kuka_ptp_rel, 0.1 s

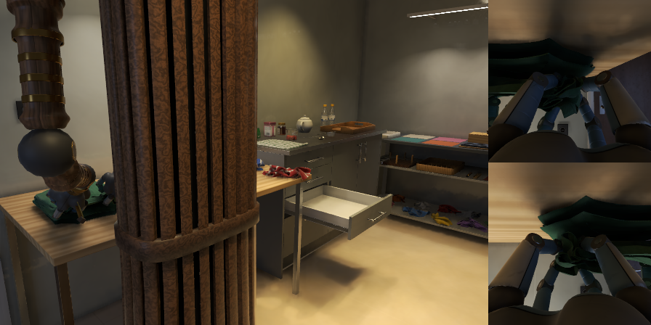R joints -41 -16 7 90 -49 -35 21, 574 -85 863, 82 1 -57, 40 71 58, 13, tips 0 -17 174, 13 -3 172, -1 15 174, -15 0 173. L joints -29 -17 0 91 -48 -32 16, 573 98 862, 82 0 -57, -41 70 -58, 12, tips 0 17 174, 14 3 173, -1 -14 173, -13 -1 172. Torso joints 639. Base. Camera -802 510 1319, 68 -70 -22, -72 -70 0

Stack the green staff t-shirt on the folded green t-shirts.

R: PTP_REL {A1 0.08, A2 -0.21, A3 -0.31, A4 -0.21, A5 -0.67, A6 0.11, A7 0.82}
R: GRIP(0.0)
L: PTP_REL {A1 0.16, A2 -0.22, A3 -0.24, A4 -0.21, A5 -0.67, A6 0.23, A7 0.74}
L: GRIP(0.0)
